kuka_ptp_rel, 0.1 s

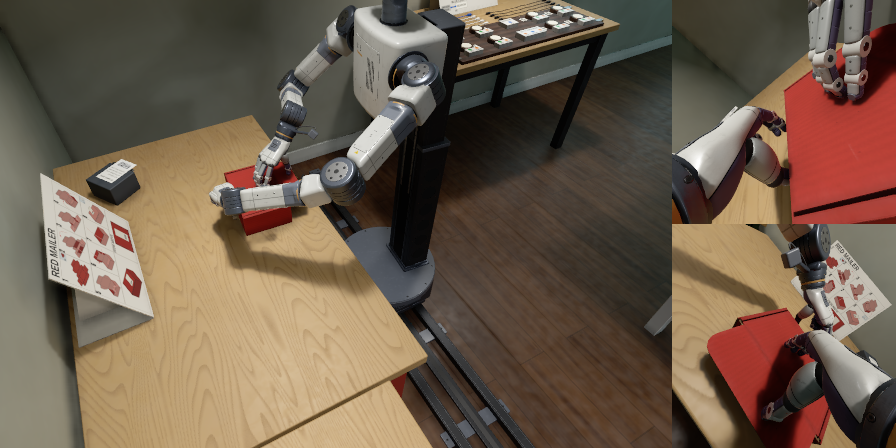R joints 36 28 -66 120 15 -75 46, 450 2 91, 8 4 -100, 87 48 9, 96, tips 15 -10 123, 21 106 124, 4 106 125, -12 107 122, -27 103 103. L joints 64 25 -86 58 131 -45 -80, 619 30 53, 4 -30 -95, -12 95 -30, 62, tips 15 -8 125, 24 -85 126, 6 -86 125, -10 -40 66, -21 -39 60. Torso joints 753. Base. Camera 699 1155 1041, -26 -66 -71, -92 38 -1

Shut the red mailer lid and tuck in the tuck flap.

R: PTP_REL {A1 -1.40, A2 0.83, A3 -0.20, A4 0.48, A5 -2.74, A6 2.35, A7 0.92}
R: GRIP(87.6)
L: PTP_REL {A1 0.27, A2 -0.52, A3 -0.44, A4 -0.04, A5 0.06, A6 0.43, A7 0.43}
L: GRIP(61.7)
